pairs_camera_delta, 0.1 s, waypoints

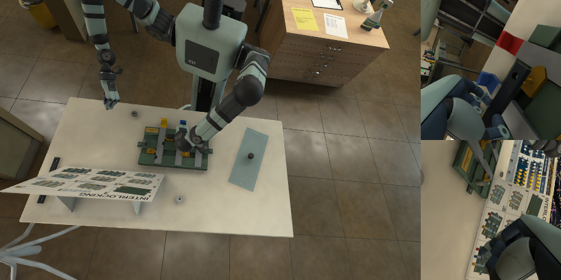R -440 -139 874, -58 67 46, 66 72 -22, 0, tips 17 37 68, 14 41 105, 5 36 62, -8 34 56. L -136 -11 950, -34 37 87, -5 91 -41, 8, tips 15 -25 90, 15 -53 91, 5 -38 53, -8 -36 47. Base. Camera 923, 13 -40 -91

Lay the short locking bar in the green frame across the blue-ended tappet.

R: position x=+0 y=+0 z=+0 rotation rx=+0.0 ry=-0.1 rz=-0.9 thumb thumb_x=+0 thumb_y=+0 thumb_z=+0 index index_x=+1 index_y=-1 index_z=-1 middle middle_x=+0 middle_y=+0 middle_z=+1 ring ring_x=+0 ring_y=+0 ring_z=+1 | L: position x=+0 y=-2 z=-1 rotation rx=+0.2 ry=-0.1 rz=+0.0 grip=-8 thumb thumb_x=+1 thumb_y=-10 thumb_z=-4 index index_x=+2 index_y=+9 index_z=-5 middle middle_x=+0 middle_y=+0 middle_z=+0 ring ring_x=+0 ring_y=+1 ring_z=+1 | base forward=+0 left=+0 turn_left=+0.0
